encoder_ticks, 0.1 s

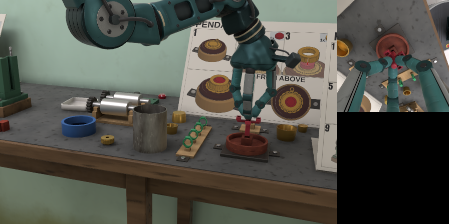R joints 22 16 90 -17 -70 -154, 483 -198 94, -2 0 -100, -68 73 1, 7, tips 0 -10 153, 12 7 152, -10 6 152. Torso joints 795. Base. Camera -237 -468 317, 80 53 -29, 56 -83 1
2300,2226,3069,1851,1253,292,7,0,-10,153,12,7,152,-10,6,152,795,0,0,2048

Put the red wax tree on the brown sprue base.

2290,2235,3048,1820,1246,331,0,0,-1,148,0,0,146,0,0,146,795,0,0,2048
